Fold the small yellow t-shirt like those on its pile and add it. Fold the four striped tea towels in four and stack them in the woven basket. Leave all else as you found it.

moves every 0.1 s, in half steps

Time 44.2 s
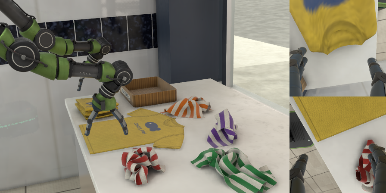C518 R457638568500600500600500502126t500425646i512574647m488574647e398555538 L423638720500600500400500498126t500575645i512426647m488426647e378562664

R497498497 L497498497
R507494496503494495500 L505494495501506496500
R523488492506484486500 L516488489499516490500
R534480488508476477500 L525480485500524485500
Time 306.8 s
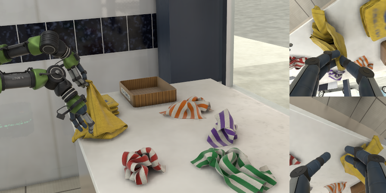C518 R436638577519594529425495566030t500476646i512523647m488522647e342567525 L429606635544590496528490595000t500507646i512497647m488494648e314567631

R488494518504484493500 L507400510514516492500
R487496520504484493500 L507400509514514492500
R487496520504484493500 L508400508515514494500
R487496520504484493500 L508400506514514492500
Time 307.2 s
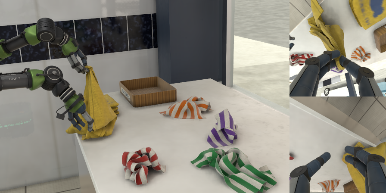C518 R434638580520592533419497559030t500476646i512523647m488522647e340567524 L430591636547588500535482592000t500507646i512497647m488494648e315567631

R487494520504486493500 L508400506514514492500
R488494522504486493500 L506400507512512492500
R487494520505486495500 L506404507513512494500
R490496515 L504430505
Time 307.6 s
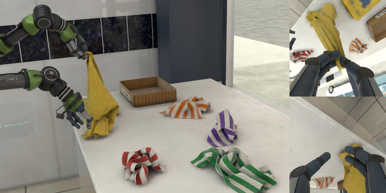C518 R433637584521591536415498553030t500476646i512523647m488522647e338567523 L432576637550586502541474587000t500507646i512497647m488494648e318567630

hold
L500482500
hold
L498496499501500498500
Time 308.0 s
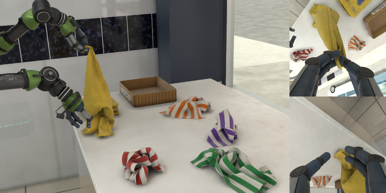C518 R432637585520591537414498550030t500476646i512523647m488522647e338567523 L432571638551586503543471586000t500507646i512497647m488494648e320566630

hold
hold
hold
hold
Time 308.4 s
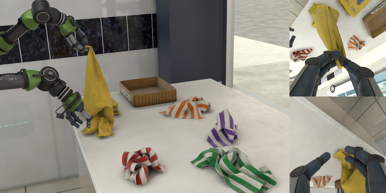C518 R432637585520591537414498550030t500476646i512523647m488522647e338567523 L432570638552585504542471586000t500507646i512497647m488494648e319566630

hold
hold
L496498499
hold
hold
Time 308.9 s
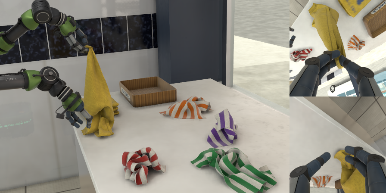C518 R432637585520591537414498550030t500476646i512523647m488522647e338567523 L432570638552585504542471586000t500507646i512497647m488494648e319566630

hold
hold
hold
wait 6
R497502505502488501500t500498500i500502500m500502500
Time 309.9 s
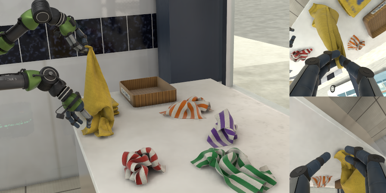C518 R432637585520591537414498550030t500476646i512523647m488522647e338567523 L432570638552585504542471586000t500507646i512497647m488494648e319566630

R497504511505476503500t500490500i500510500m500511500
R498504515507466504500
R500504515508462506500
R501504516510462506500
